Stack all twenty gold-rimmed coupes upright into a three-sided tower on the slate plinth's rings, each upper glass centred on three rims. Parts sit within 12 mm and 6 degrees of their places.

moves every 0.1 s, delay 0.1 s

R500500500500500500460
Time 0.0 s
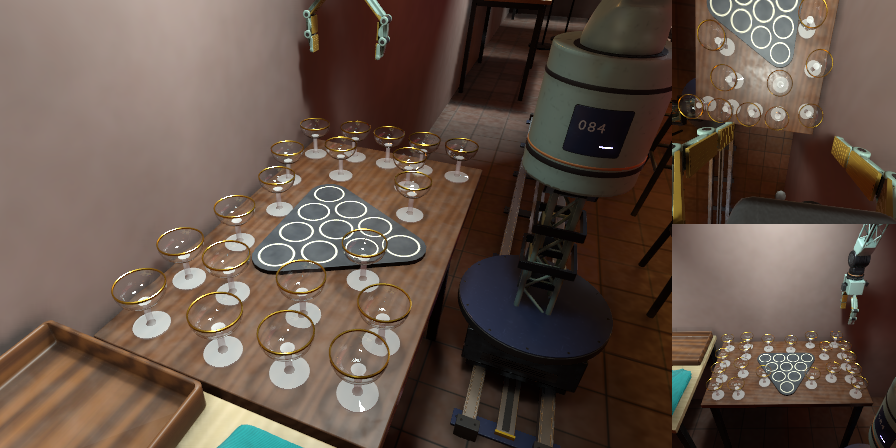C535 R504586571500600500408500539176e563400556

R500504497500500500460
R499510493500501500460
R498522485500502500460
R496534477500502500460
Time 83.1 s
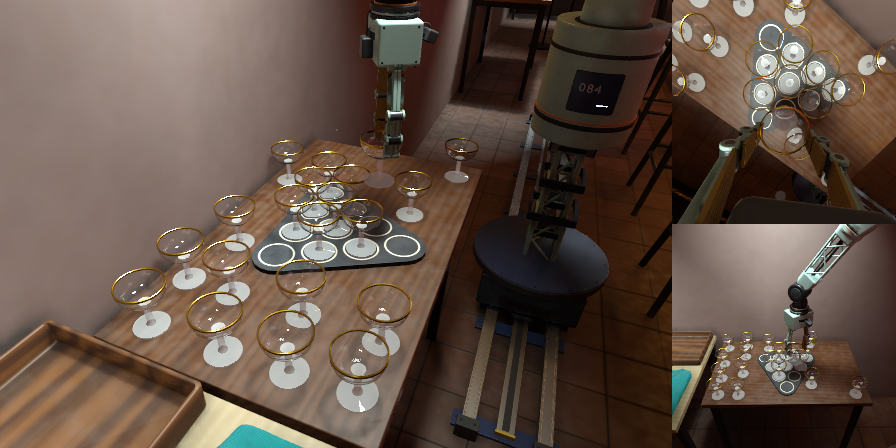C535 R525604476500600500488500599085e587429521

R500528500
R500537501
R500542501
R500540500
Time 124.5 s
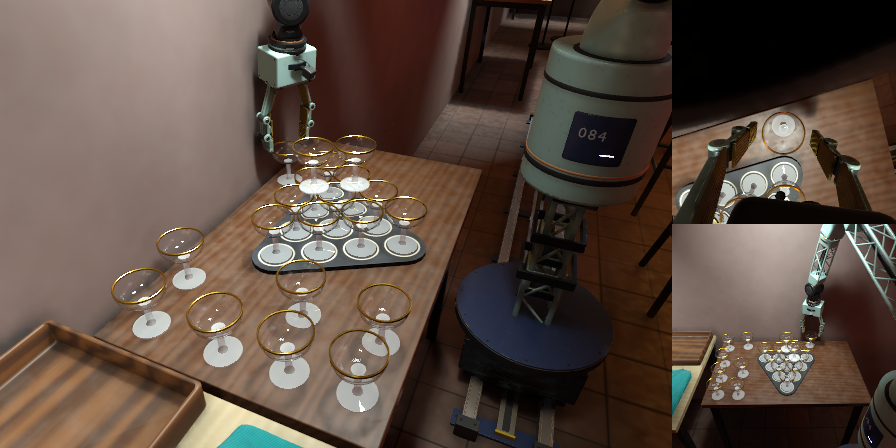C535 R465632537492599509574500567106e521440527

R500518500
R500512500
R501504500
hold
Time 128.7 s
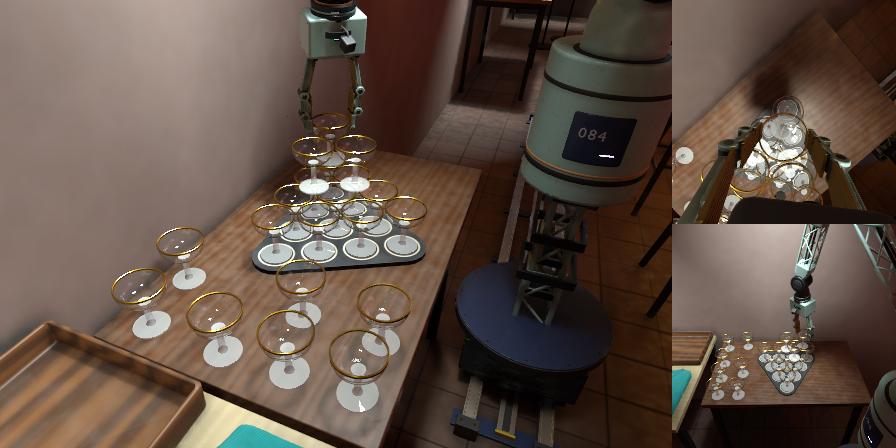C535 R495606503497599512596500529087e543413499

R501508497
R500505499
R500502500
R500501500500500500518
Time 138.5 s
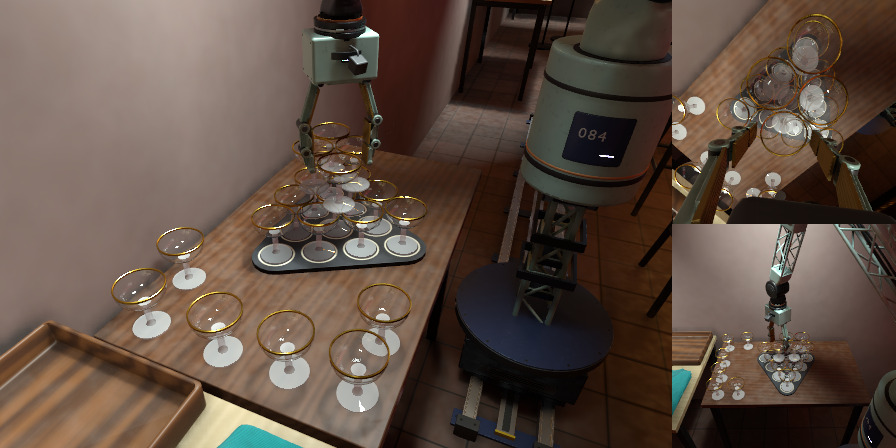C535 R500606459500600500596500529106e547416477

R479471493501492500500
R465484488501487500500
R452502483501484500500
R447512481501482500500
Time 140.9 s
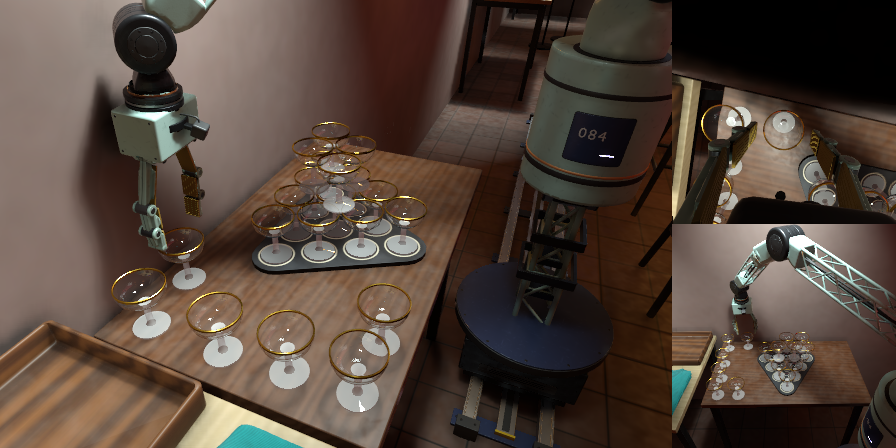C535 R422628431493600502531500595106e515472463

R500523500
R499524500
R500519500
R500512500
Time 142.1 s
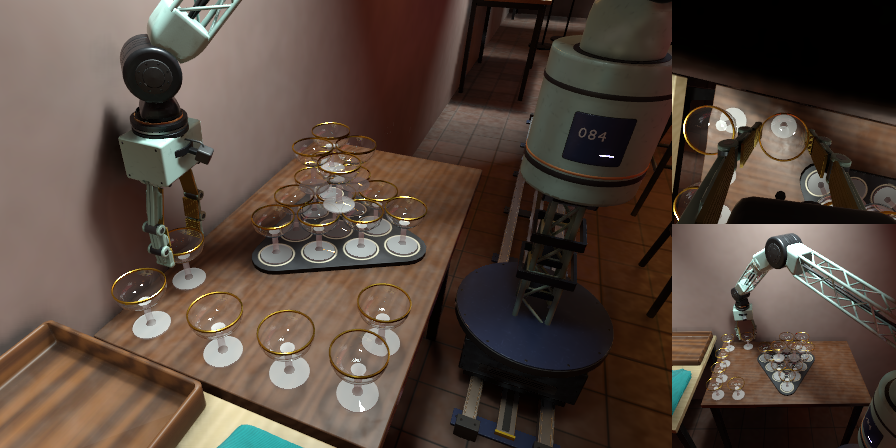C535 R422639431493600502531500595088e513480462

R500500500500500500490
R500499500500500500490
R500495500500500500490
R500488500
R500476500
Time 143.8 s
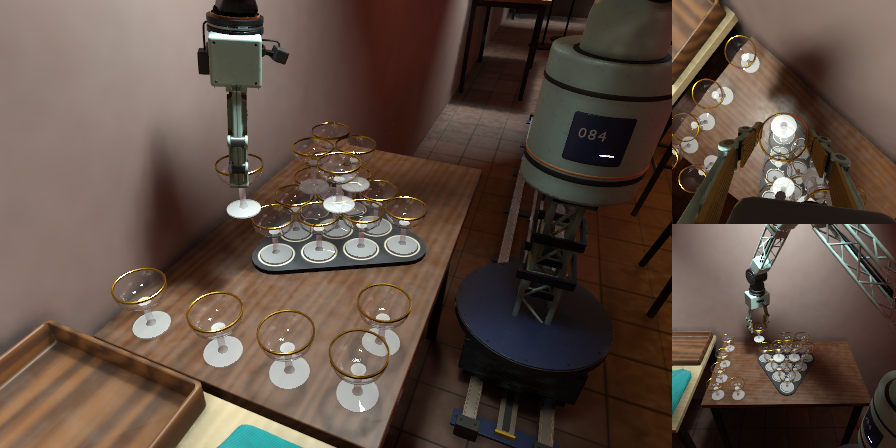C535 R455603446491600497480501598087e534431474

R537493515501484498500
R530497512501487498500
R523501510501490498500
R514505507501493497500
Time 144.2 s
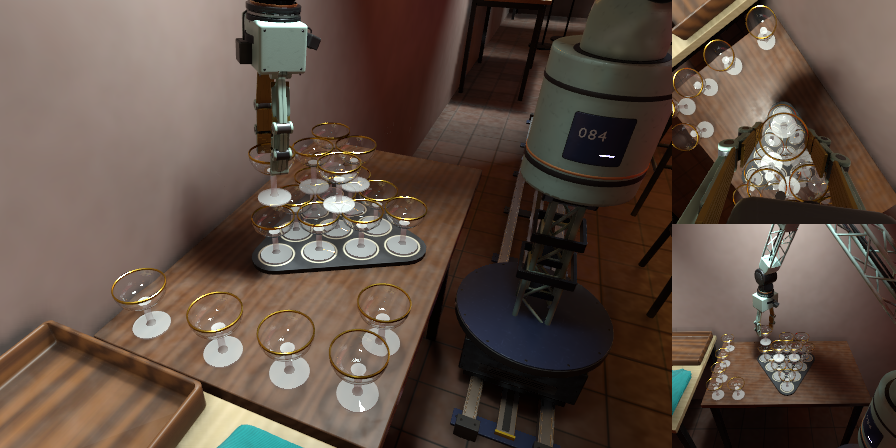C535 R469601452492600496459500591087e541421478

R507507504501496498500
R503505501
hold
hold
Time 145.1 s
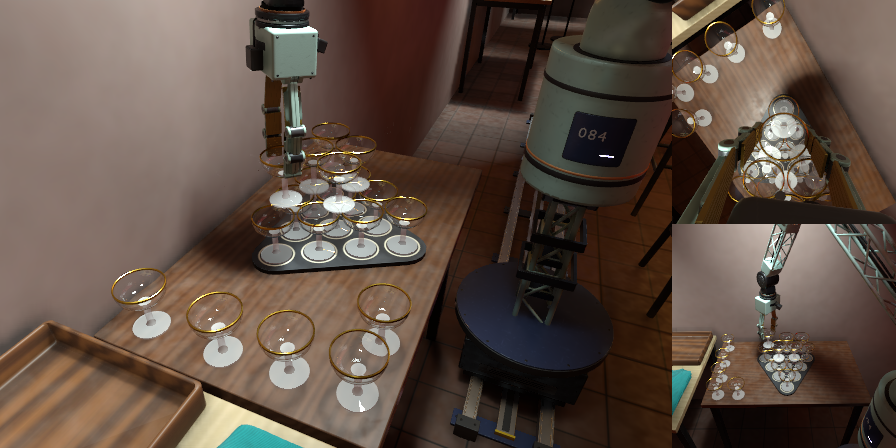C535 R473603453494600497455500589087e541421478

R509513507
R506511505
R503507502
R501505500
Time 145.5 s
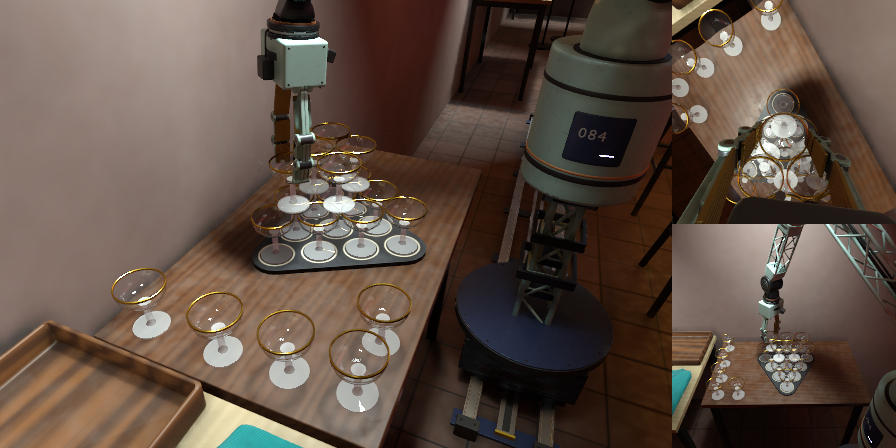C535 R476609457493600497455500589087e539423479

hold
R500502500500500500518
hold
hold
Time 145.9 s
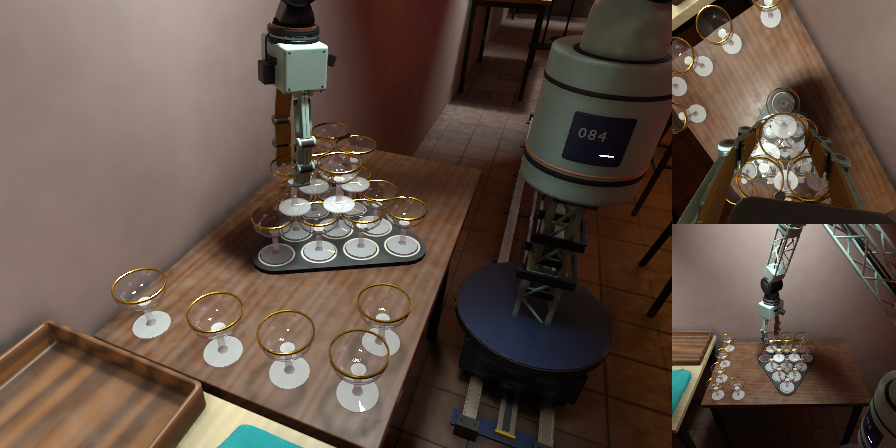C535 R477610457494600497454500589087e538424478

hold
hold
hold
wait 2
R500492500
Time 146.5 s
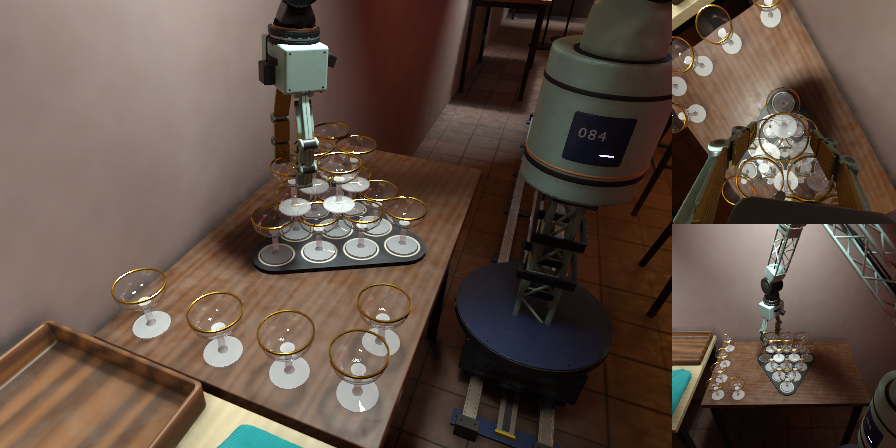C535 R477610457494600497455500589106e538424478

R500484500
R502471498
R504466494
R511470483500501499500
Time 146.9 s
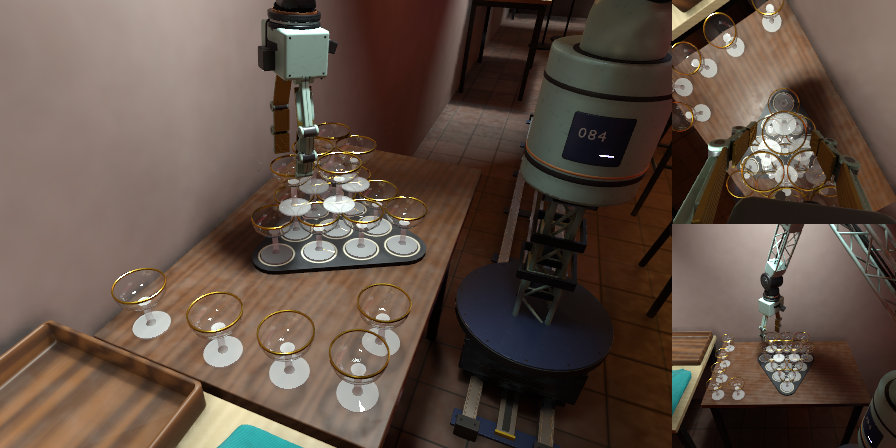C535 R477602456493600497455500589106e542420479

R518483471
R524499460501501498500
R528510454501502498500
R529517453501502498500
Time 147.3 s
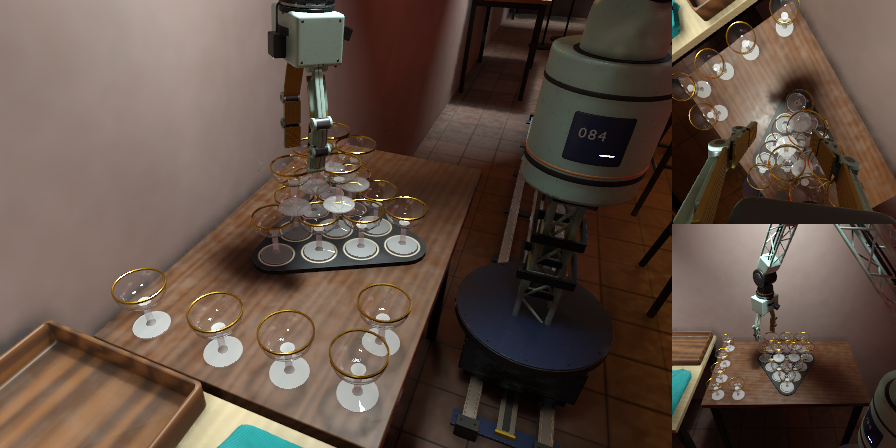C535 R485597444495600497456500590106e549414474

R529520453
R529520454500501498500
R529520454499502498500
R528520454499502498500
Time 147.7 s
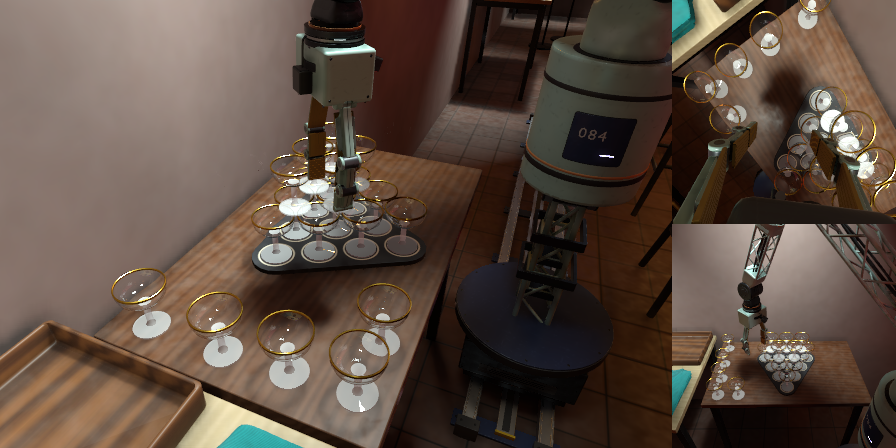C535 R496604427496600499458499591106e553419458

R528520454
R529520454499501498500
R529521454499502498500
R528521455
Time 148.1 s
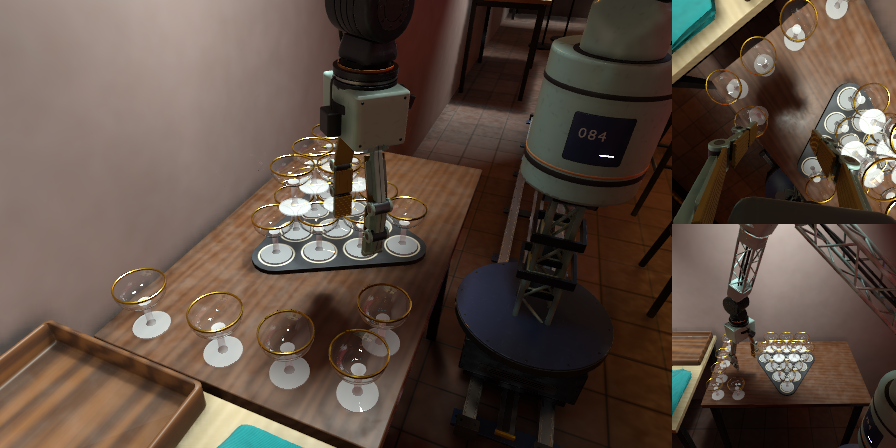C535 R509613406498600500461499592106e556425443

R525523459499501499500
R519524469499501499500
R512525481
R505520492498500499500
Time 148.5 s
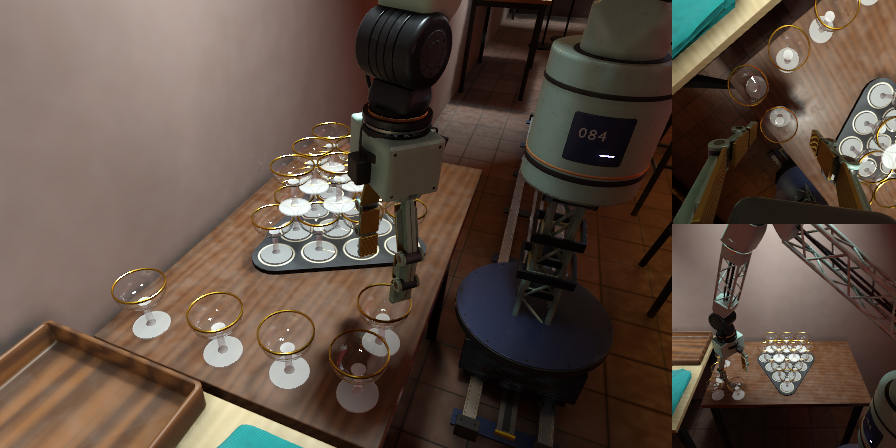C535 R519623391499600502463498593106e560433428

R501514498
R500506500
R500503500
hold
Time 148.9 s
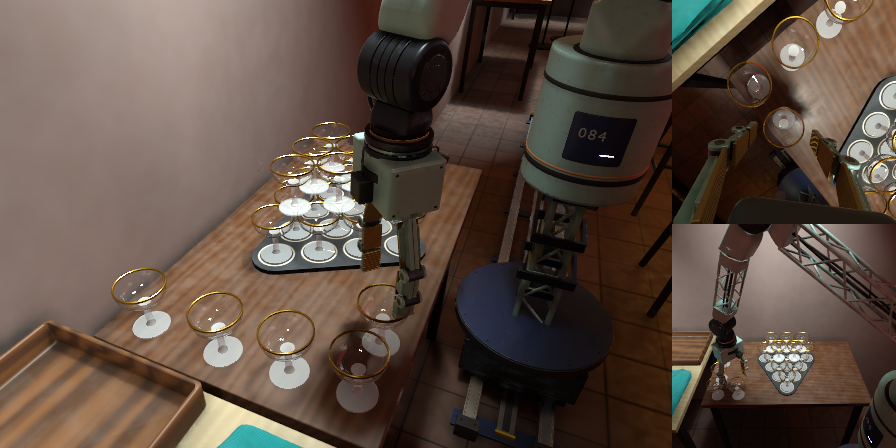C535 R519628389500600501463499593106e559438425

hold
hold
R500507500
R500515499
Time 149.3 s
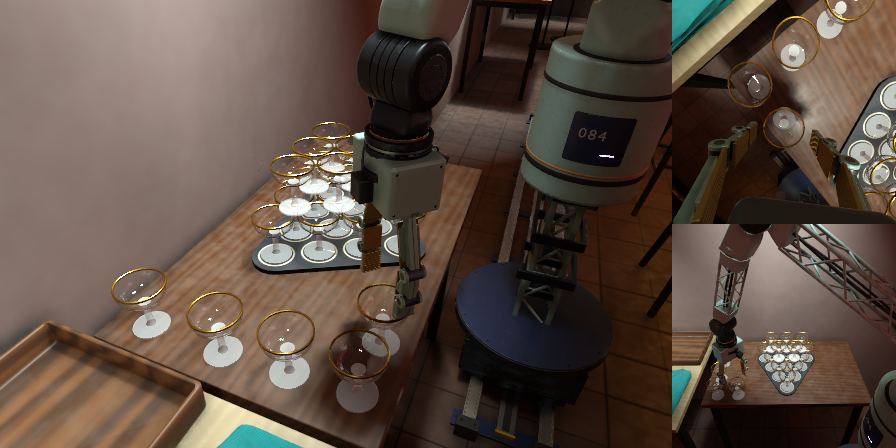C535 R519628389500600500462500593106e558438426

R500523499
R499523499
R500518500
R500512500
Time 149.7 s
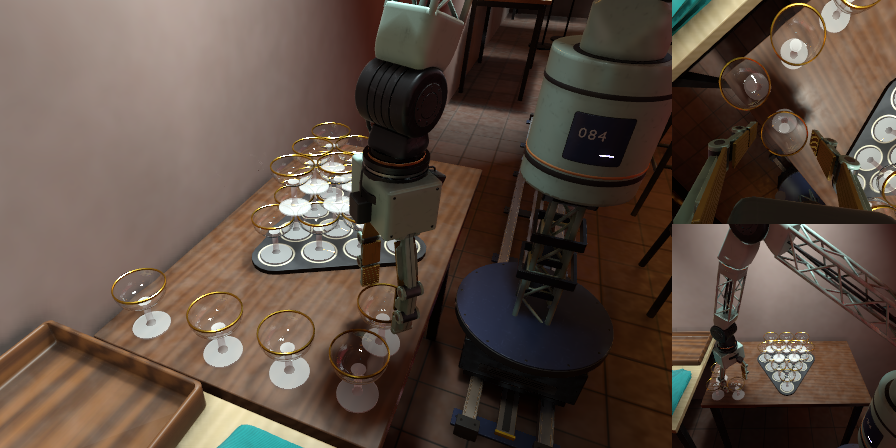C535 R519636389500600500462500593106e556444423

hold
hold
hold
R500500501500500500460
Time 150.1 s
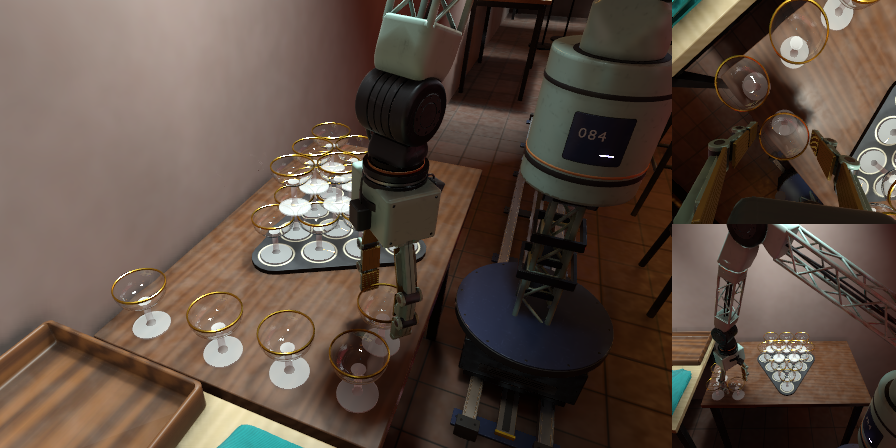C535 R519639389500600500462500593106e555446422

R500501500500500500460
R500500500500500500460
R500500500500500500460
R500500500500500500460
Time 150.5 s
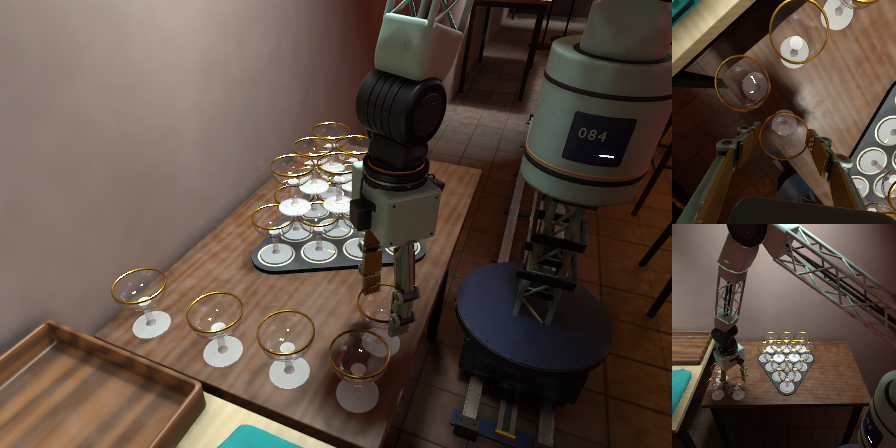C535 R519639389500600500462500593085e555446422

R500500500500500500490
R500499500500500500490
R500495500500500500490
R500489500
R500477500
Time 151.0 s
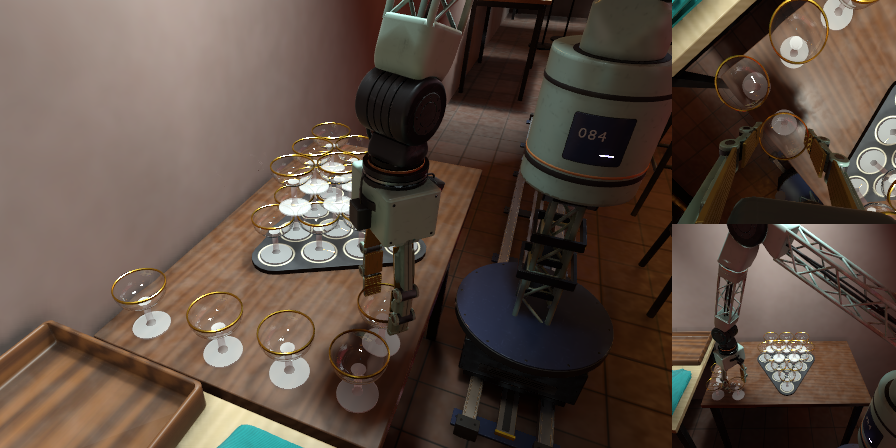C535 R519639389500600500463500593085e555446422

R500467501
R501460506500502500500
R502460514500504500500
R504466529501508499500
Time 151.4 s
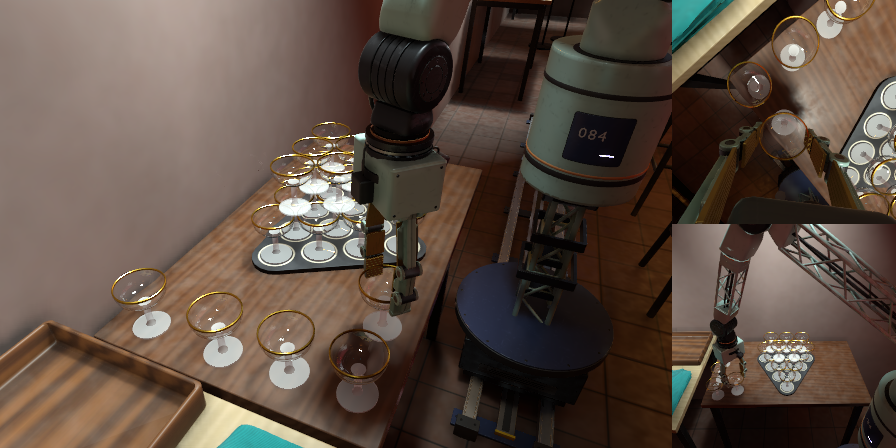C535 R520626390499600499463500593085e559436427

R506473541501512499500
R507480549501514499500
R508483552501514499500
R508484553501515498500
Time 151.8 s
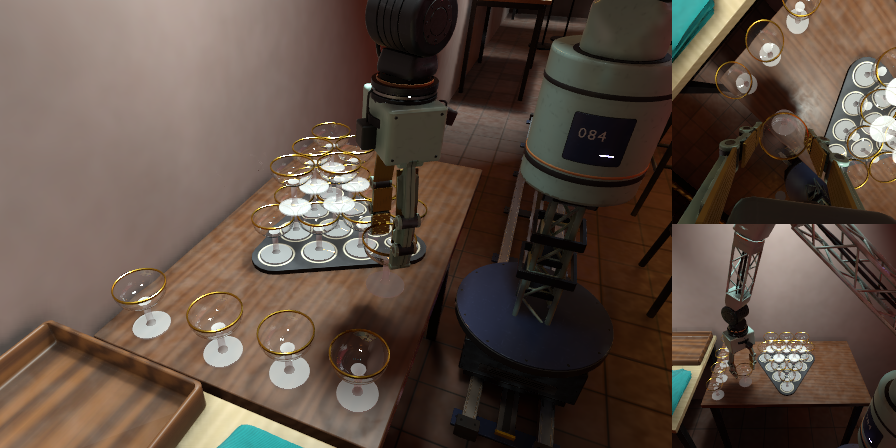C535 R522614405499600499478501598085e561423438

R508486553502515498500
R508485553502515498500
R508485553502514499500
R508485553502515499500
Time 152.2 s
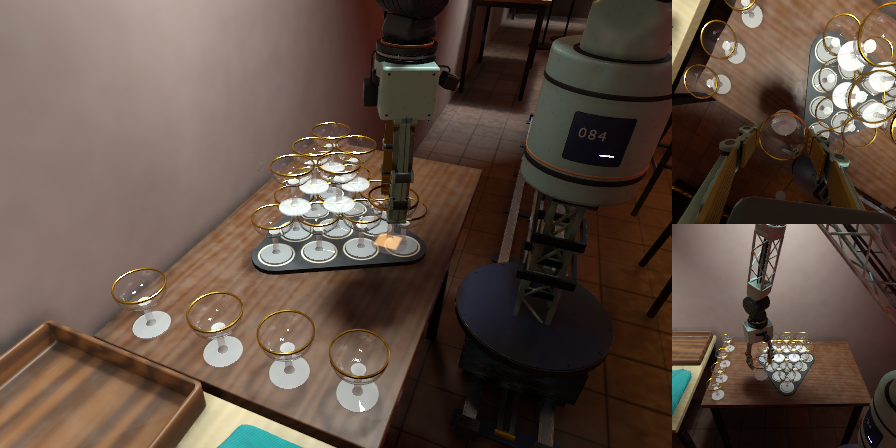C535 R525608427499600498499502600085e561414453

R508486551502515499500
R507488547502513499500
R506490542502511499500
R506495535502510499500
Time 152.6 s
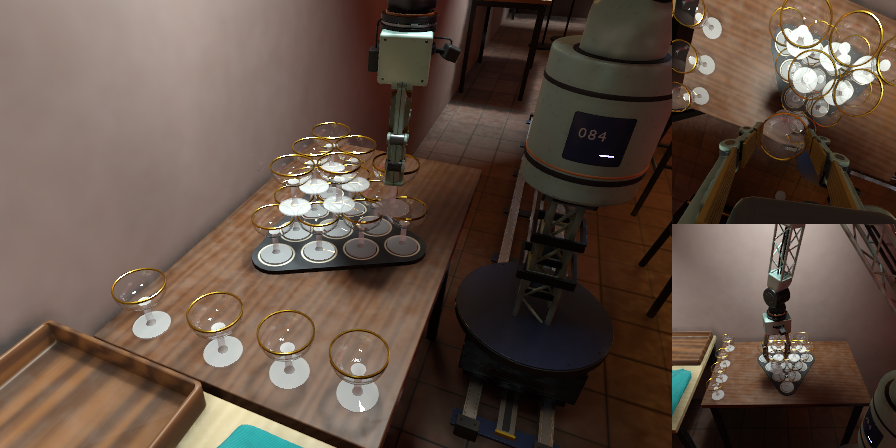C535 R527602448499600498519502598085e562406467

R504499526502508499500
R502504516502505499500
R501506508
R500505503
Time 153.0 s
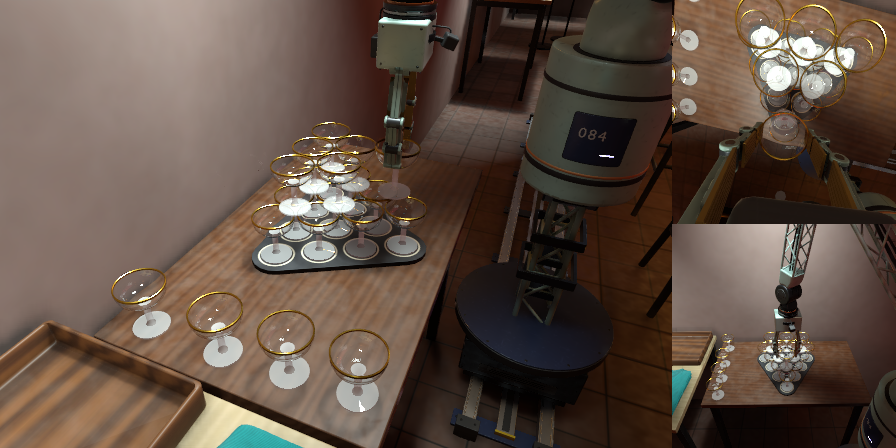C535 R529601459500600499531501595085e561404474

hold
hold
hold
R497502501
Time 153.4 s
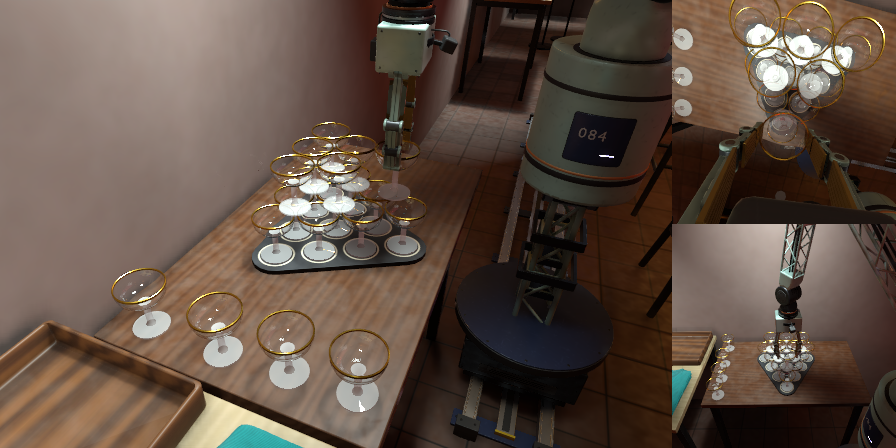C535 R529603460500600500531500595085e560405474

R493505503
R489510505
R487512506
R490513504
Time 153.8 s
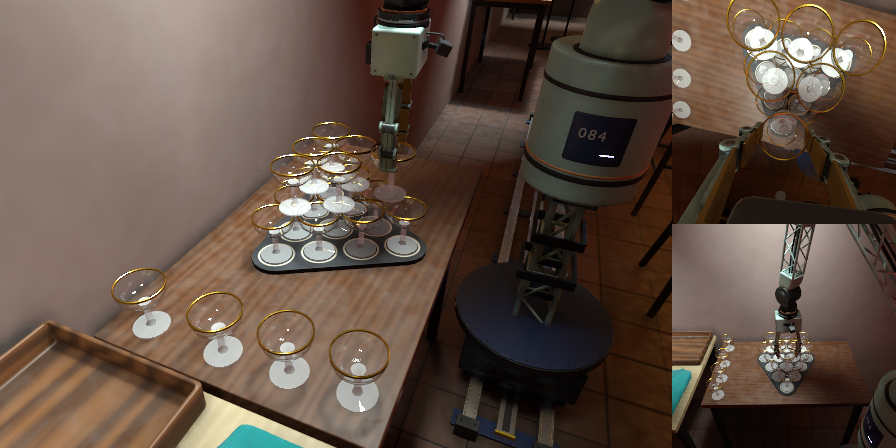C535 R527605461500600500531500595085e557407475

R493511503
R497508501
R499505501
R500502500
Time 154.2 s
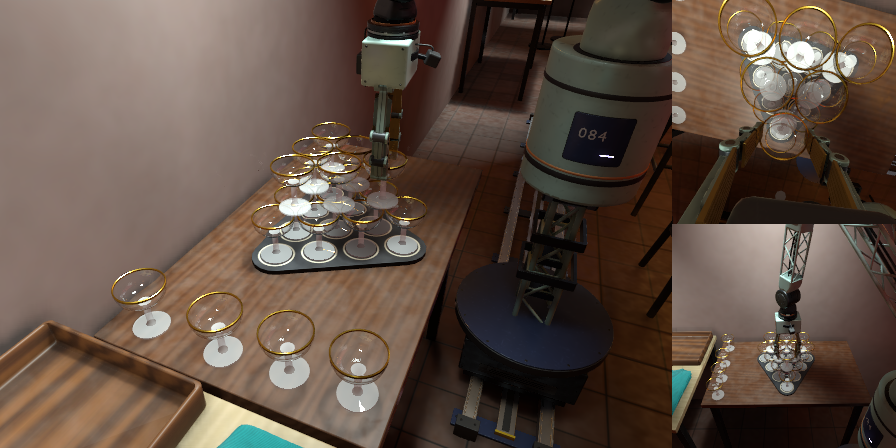C535 R524610462500600500531500595085e552411475

R500501500500500500521
hold
hold
hold
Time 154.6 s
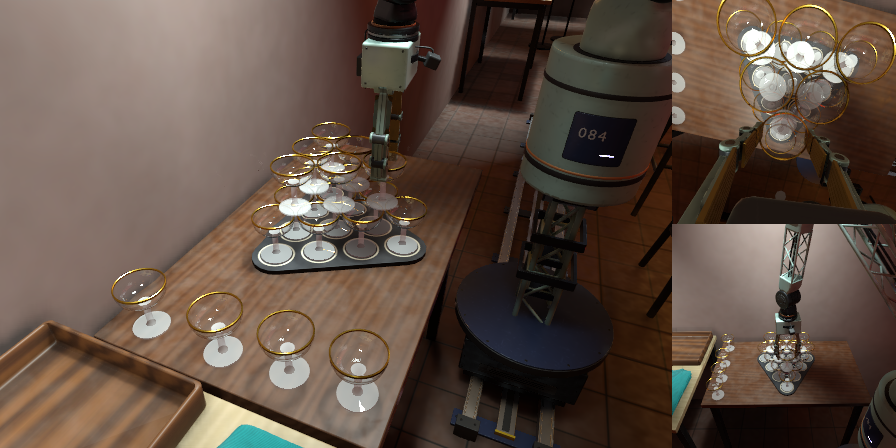C535 R524610462500600500531500595085e552412474

hold
hold
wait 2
R500492500
R499483500
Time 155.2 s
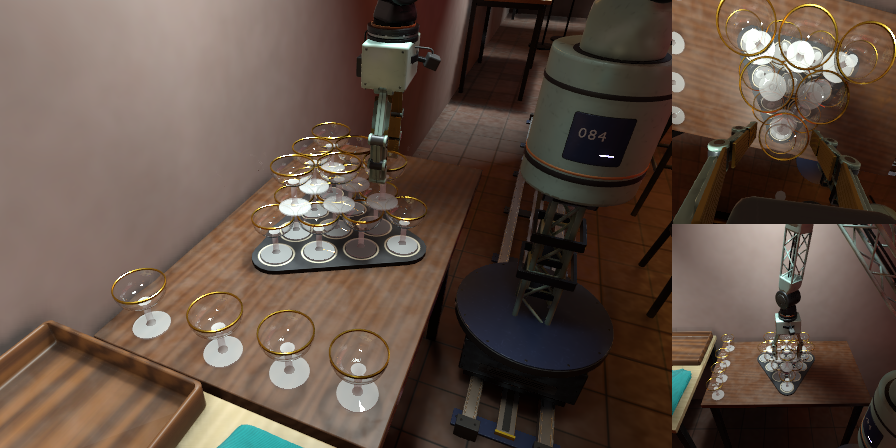C535 R524610462500600500531500595106e552412474

R498470498500500501500
R495464494
R484468483500499500500
R473480471500498499500
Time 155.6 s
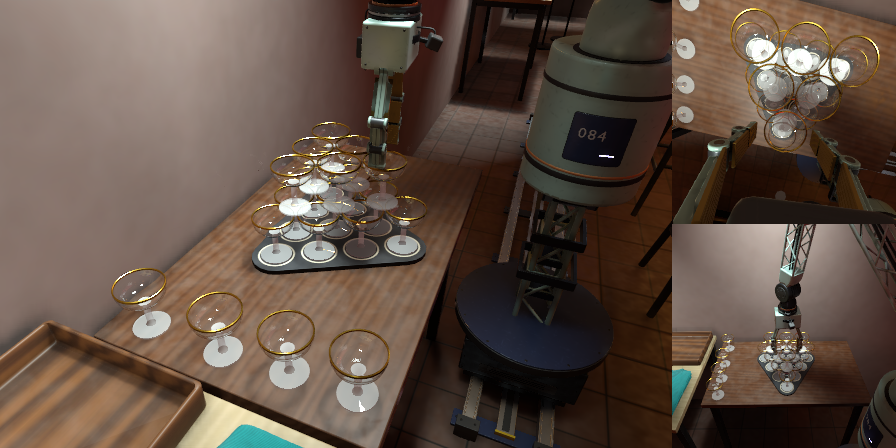C535 R523600461499600500531501595106e560404477

R463496462
R461505458500498499500
R460512457500497500500
R459515456499497501500
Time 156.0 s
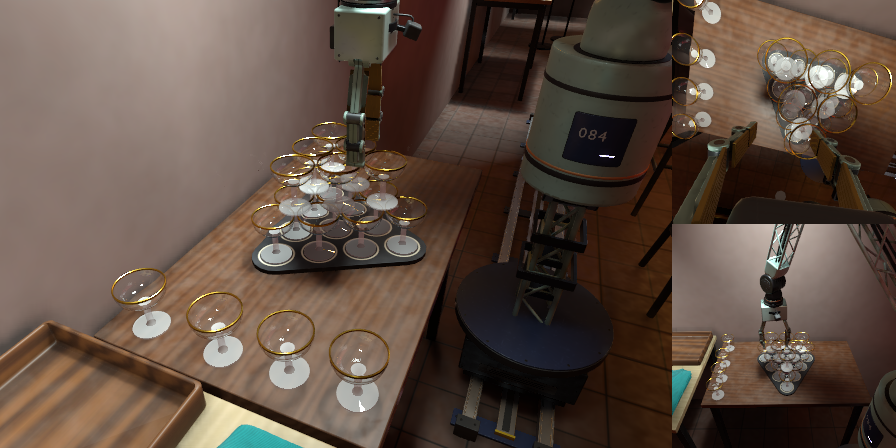C535 R512595450500600500529500596106e559406471

R460515457499497502500
R459515458498497502500
R459515457498497502500
R459515457498497502500
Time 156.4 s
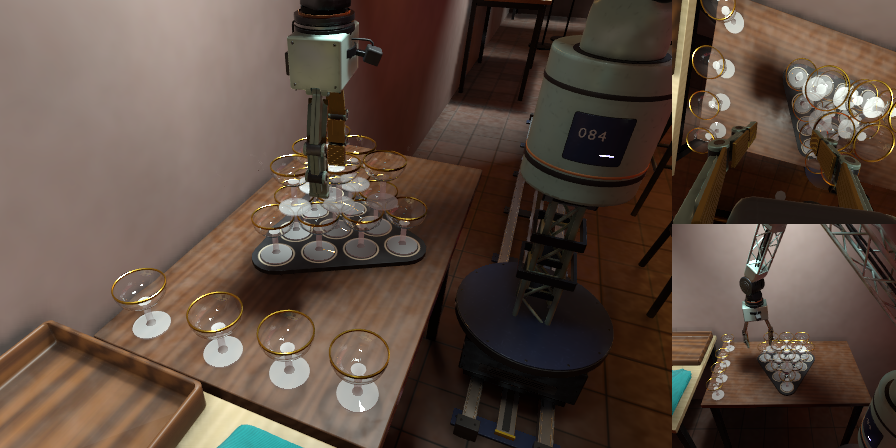C535 R493601430501600501524498597106e551419461

R460515457
R460516457498498502500
R459516458498497502500
R459516457498497502500
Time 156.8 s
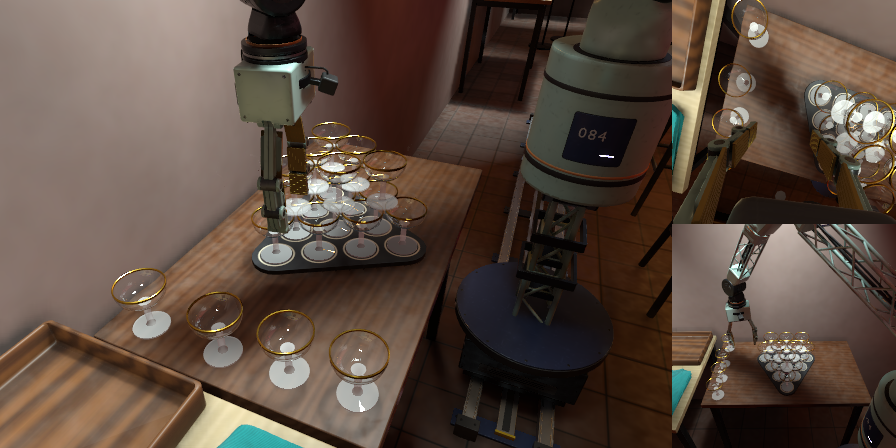C535 R477606413502600501521498598106e543433451

R459516456498497503500
R460517457498497503500
R462520459498497503500
R465525464
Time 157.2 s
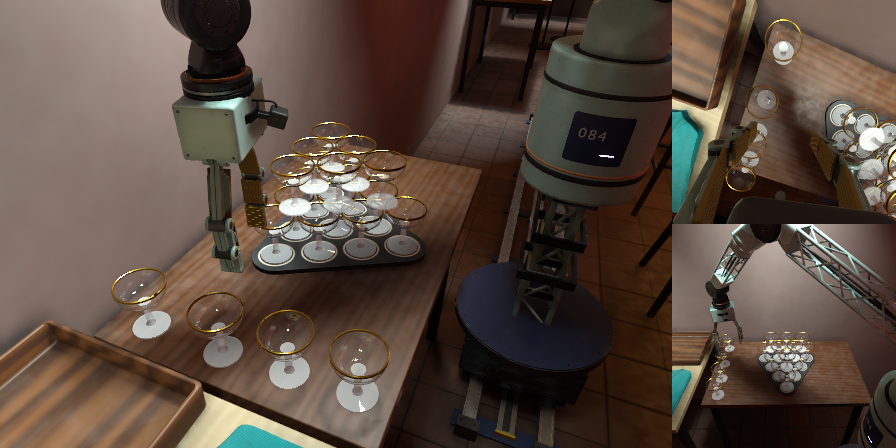C535 R461612395502600502516498599106e536452442

R475530474498499502500
R486532485498499502500
R494526494
R499518498
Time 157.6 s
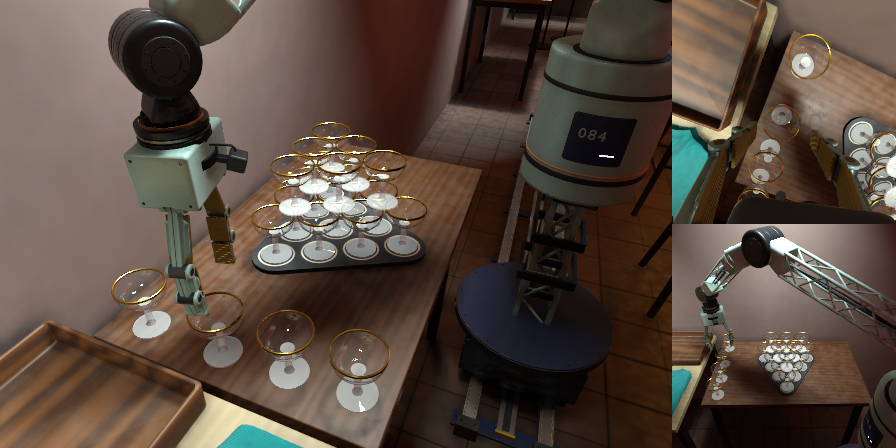C535 R450623384502600502514498599106e530471436

R500509499
hold
hold
hold
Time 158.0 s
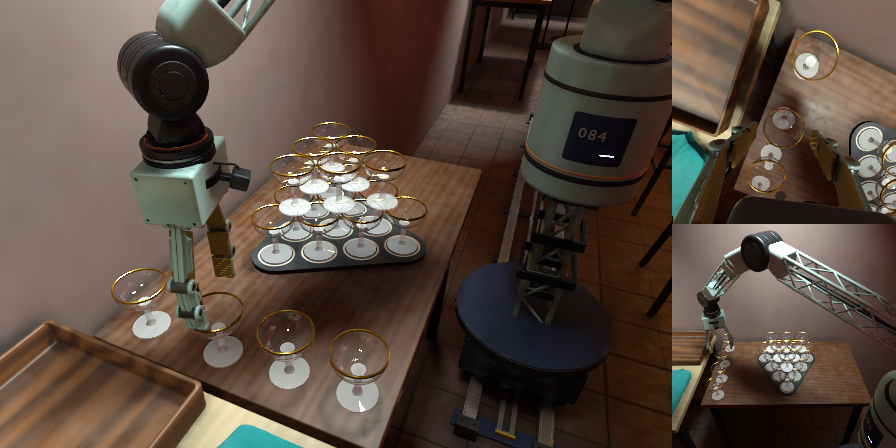C535 R450628384501600500514500599106e529473435

R500508500
R500516500
R500523500
R500524500
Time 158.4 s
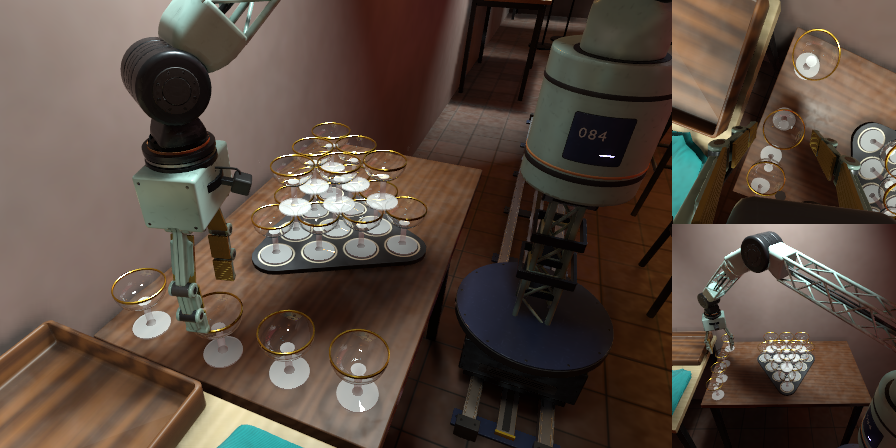C535 R450629384500600500514500599106e529475435

R500518499
R500512499
R500505500
hold
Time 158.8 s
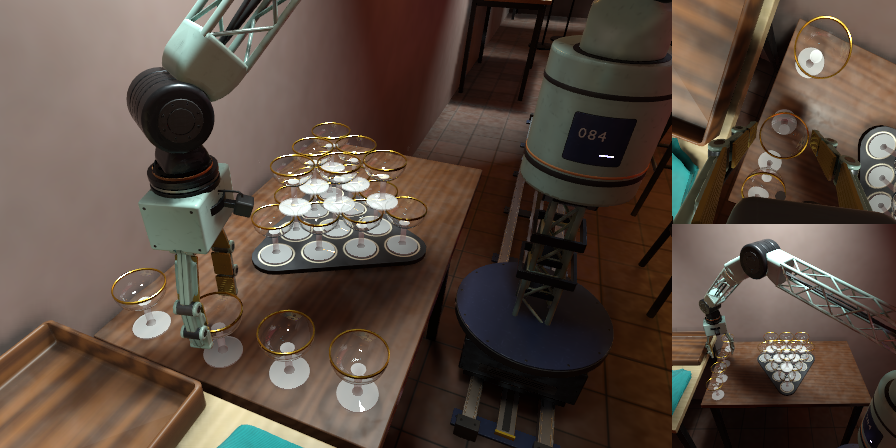C535 R450638383501600500514500599106e527481434

hold
R500499500500500501460
R500500500500500501460
R500500500500500500460
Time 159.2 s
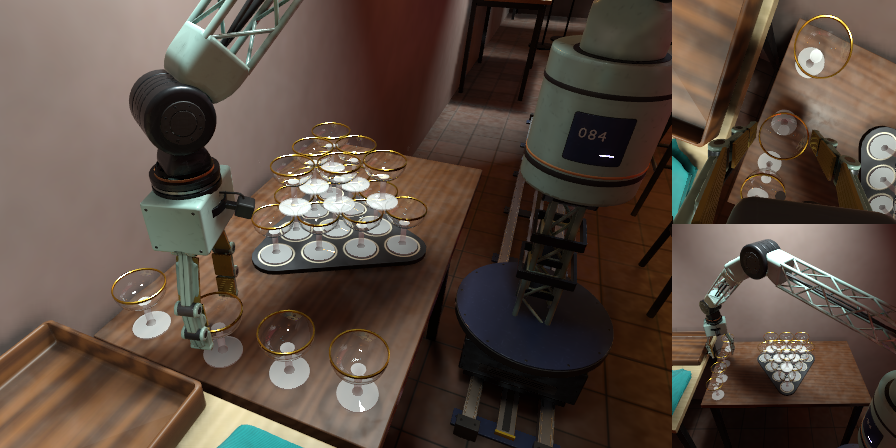C535 R450639384500600500514500599106e527481434

R500500500500500500460
R500500500500500500460
R500500500500500500490
R500499500500500500490
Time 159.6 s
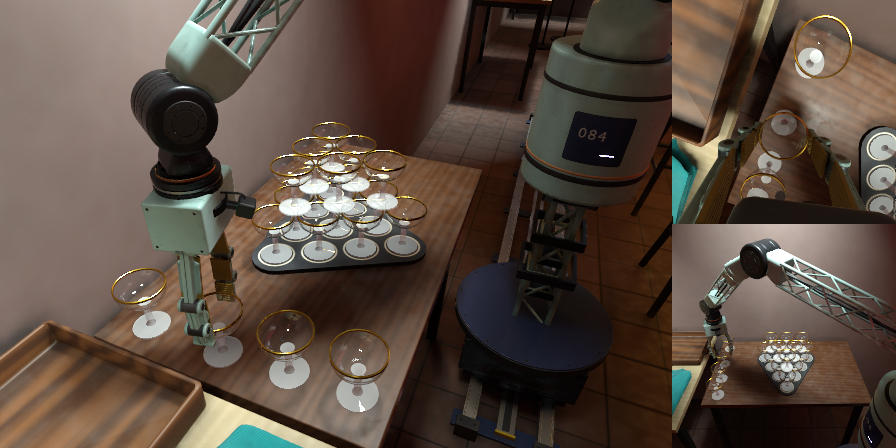C535 R450639383499600500514500599087e527480434

R500495500500500500490
R500487500
R500474500
R501462500
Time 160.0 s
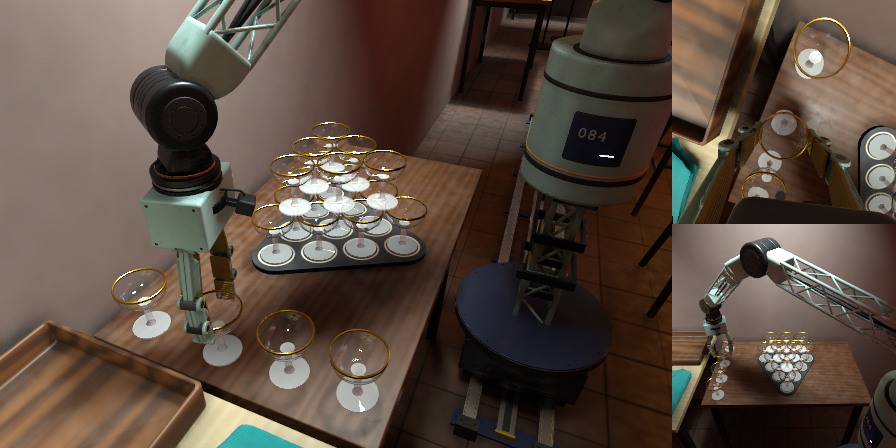C535 R450637383499600500514500599087e528479434

R501451502
R503445506
R506444513
R509446520501499499500
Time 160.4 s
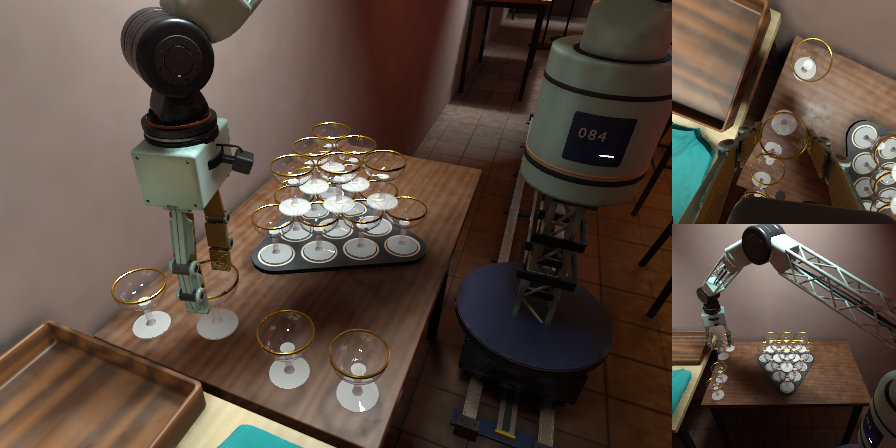C535 R450619384499600499514501599087e532465437

R513451528501498498500
R516456535501498498500
R519462541501498498500
R521467545501498498500
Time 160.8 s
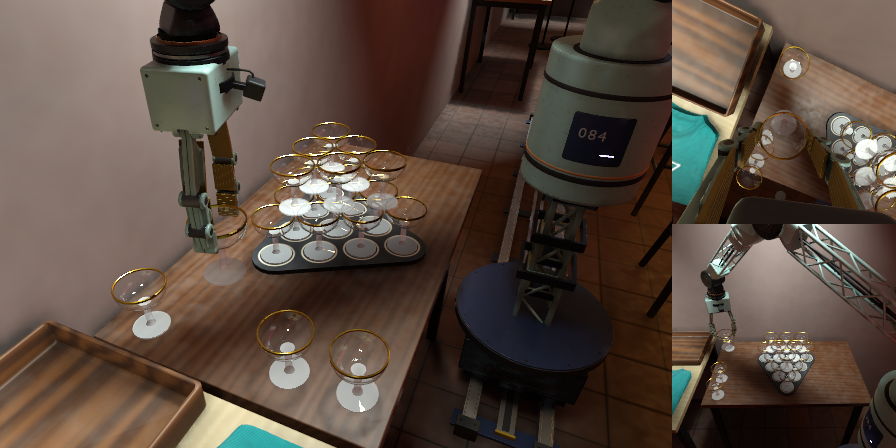C535 R455598395498600499512501599087e538444446

R522472547501498498500
R523476549502498498500
R523480551502498498500
R524483552502498497500
